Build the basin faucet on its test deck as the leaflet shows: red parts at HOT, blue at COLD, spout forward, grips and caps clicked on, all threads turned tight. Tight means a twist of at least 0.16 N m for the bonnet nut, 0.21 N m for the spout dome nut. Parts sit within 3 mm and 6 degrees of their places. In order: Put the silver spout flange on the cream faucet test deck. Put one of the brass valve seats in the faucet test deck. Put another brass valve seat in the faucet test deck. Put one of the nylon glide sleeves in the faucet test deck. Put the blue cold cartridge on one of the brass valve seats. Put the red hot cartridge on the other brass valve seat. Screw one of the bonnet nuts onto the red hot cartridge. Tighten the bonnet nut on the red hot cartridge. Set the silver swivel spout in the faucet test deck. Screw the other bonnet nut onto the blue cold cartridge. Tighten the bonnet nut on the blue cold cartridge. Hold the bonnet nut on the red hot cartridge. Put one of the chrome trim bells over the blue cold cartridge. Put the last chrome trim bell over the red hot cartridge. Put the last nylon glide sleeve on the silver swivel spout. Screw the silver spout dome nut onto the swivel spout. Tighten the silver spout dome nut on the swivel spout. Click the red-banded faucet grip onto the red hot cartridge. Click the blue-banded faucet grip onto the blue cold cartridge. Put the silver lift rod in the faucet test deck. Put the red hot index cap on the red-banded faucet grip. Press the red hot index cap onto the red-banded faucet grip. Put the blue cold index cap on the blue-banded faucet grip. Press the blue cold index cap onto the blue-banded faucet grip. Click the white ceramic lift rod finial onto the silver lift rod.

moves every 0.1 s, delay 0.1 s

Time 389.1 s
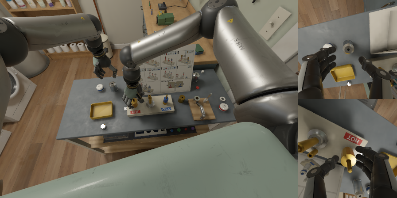C559 R481647335496600496427494432043t500469645i523529646m500530647r477529646e550539336 L440633372500600500598500482058t500539645i523463646m500463647r477463646e425534301 E484558

R499499500500440500500
R499498500500441500500
R498499499500440500500
R499499499500440500500e477484491
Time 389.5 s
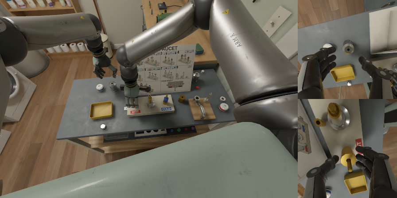C559 R481646336500600494506494400043t500469645i523529646m500529647r477529646e543531334 L440633372500600500598500482058t500539645i523463646m500463647r477463646e425533301 E484558

R499499498500440501500e482490493
R499499498500441501500e490502498
R500500497500442500500e495508501
R500499498500441500500e493503499
